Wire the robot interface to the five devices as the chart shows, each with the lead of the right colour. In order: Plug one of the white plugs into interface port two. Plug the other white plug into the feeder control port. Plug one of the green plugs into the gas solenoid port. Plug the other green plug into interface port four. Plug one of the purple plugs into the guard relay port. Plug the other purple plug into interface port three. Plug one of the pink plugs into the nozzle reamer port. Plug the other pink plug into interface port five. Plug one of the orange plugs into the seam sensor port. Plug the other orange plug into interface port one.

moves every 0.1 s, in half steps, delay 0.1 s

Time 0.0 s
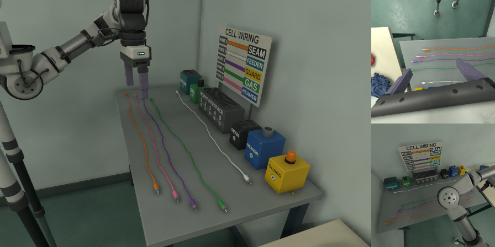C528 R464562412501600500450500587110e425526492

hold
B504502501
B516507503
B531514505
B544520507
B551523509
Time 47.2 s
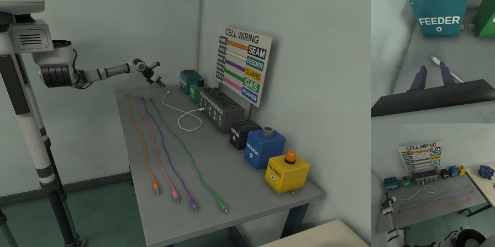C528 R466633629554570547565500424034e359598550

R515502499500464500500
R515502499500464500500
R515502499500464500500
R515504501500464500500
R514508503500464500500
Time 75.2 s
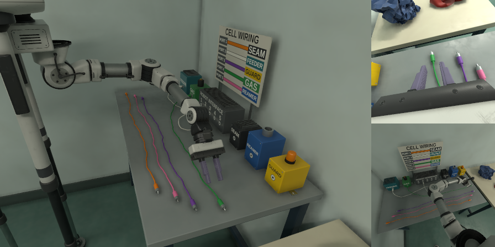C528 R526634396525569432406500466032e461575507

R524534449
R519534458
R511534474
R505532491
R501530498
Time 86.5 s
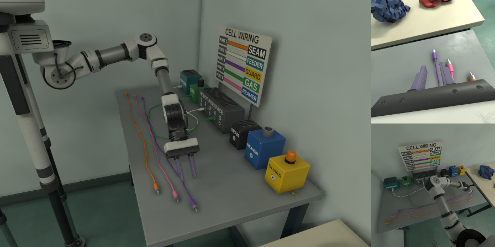C528 R504633397524569432406500467032e458549510

hold
hold
hold
R505510485
R512518466
R517528449
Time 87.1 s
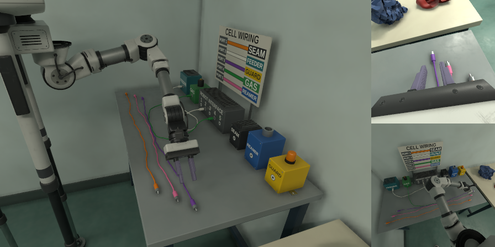C528 R504634395524569432405500468032e460550507

R522532446
R516534459
R510532476500500500500
R505530491
R501528496
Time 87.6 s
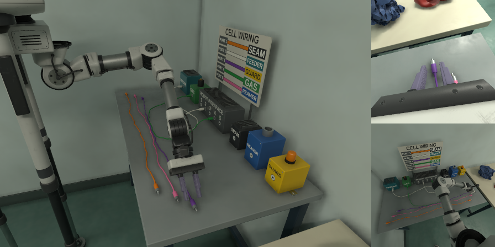C528 R508642385523569432405500468032e464558498

R500518500
R500508500
hold
R500500500500500500468
hold
hold
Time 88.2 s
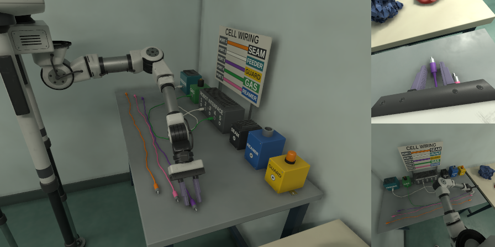C528 R508645385523569432405500468032e465559498

hold
hold
hold
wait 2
R500482500
R502460501500496500500
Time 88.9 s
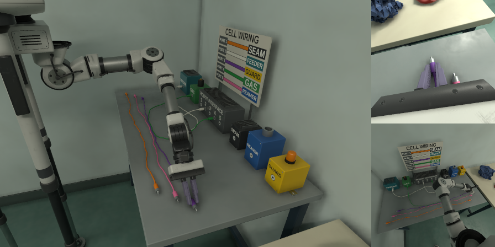C528 R508645385523569432405500468013e464559498

R502434501500486500500
R504422501502474501500e489470520
R516428503500466500500e490492522
R531448508500462500500
R540470512500460500500
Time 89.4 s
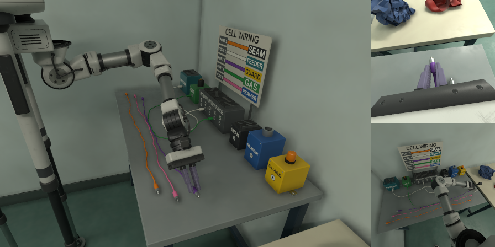C528 R510629385535570437413500451013e462555503

R546480513500460500500
R547488516500460500500
R549494517500460500500
R554498516501460498500
R552500515501462498500e511516472
